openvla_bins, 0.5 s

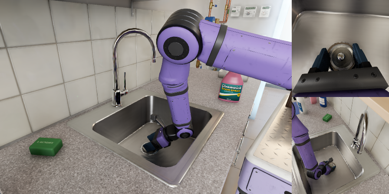R 17 219 815, -76 47 44, 28 -38 88, 59. Camera 1298, 1 -91 -40

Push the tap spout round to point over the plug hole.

133 89 119 129 118 128 254
